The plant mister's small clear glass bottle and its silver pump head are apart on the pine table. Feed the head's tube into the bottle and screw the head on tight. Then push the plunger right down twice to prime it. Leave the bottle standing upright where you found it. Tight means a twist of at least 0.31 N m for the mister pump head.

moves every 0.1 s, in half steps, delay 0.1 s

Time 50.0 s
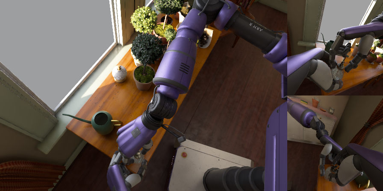C565 R504743283509598484413500451025t526546717i536619720m503576629r483570616l462568604e578636419 L503759282550557565579500439063t527465718i542376719m510376719r482426599l461427590e542712101

Rt500501500i499504500m500501501
Rt500510500i499496500
R503498496t500511500i499494500r499500500
Rt500511500
Rt500497500i499492499
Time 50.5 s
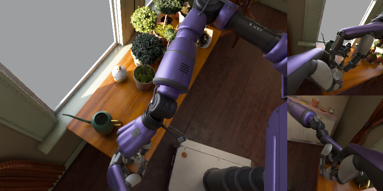C565 R504743283510598484413500451018t526553718i536618720m503575629r482570616l462568604e577636418 L503758282550557565579500439063t527465718i542376719m510376719r482426599l461427590e542712101

Ri499492499
Ri499492499r501500500
Ri499493500
R504498499i499493500
Ri499492500
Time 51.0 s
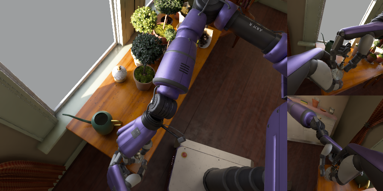C565 R504743283509598484413500451019t526549718i536613720m503575629r483570616l462568604e577636418 L504759282550557565579500439063t527465718i542376719m510376719r482426599l461427590e542712101

Rt500503500i499495499
Rt501511498i500495497m500501499r500500498l501501499
Rt500504500i499496499m500501501r499500500l501500500
R502500498500502500500t501507498i499494498m501500499r500500499l501500499 L502498498500498500500
R502498498500508500500t502517495i499483495m502500495r500501496l500501496e495506495 L504500499500494500500
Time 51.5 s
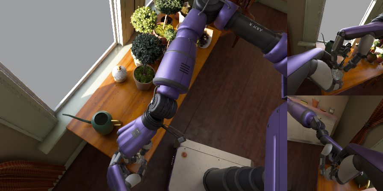C565 R504743283509598484413500451013t526552718i536607719m504576629r482570615l463568604e577636418 L503759282550557565579500439063t527465718i542376719m510376719r482426599l461427590e542712101

R504498501500516500500t503528491i500473490m503499494r500500495l501501495e495510495 L506500499500488500500
R506498501500526500500t503528491i499473490m503499494r500500495l501501496 L509500498500480500500e524528501
R506500499500532500500m503500494r500501495l501501496 L511500496500476502500e541548500
R504498499502534500500t507526492m502500495r500501495l501501496 L513500497500472502500e552560507
R504498501504536501500i497474490m502500495r500501495l501501496 L513500497502472500500e557562512
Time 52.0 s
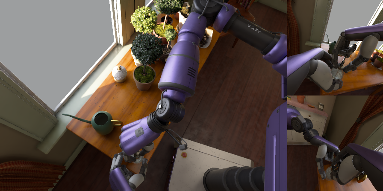C565 R505743283505598480404500473008t522556716i536604719m508576620r483571608l463570597e577639418 L503759282538558572588499453063t527464718i542376719m510375719r482426599l461427590e549717099

R504498501502540500500t509525492m501500495r500501495l500501496 L513500499502470500500e556560518
R506500499502542498500m501500495r500501495l500501496 L515502499502468500500e560566527
R506500501504542499500m501501495r499501495l500501496 L513502499502468500500
R506500499507542497500t507526492i500473490r499502496l500501497 L511502498502468500500
R507500497507542497500m501502497l500502498e463512443 L510502500502466500500
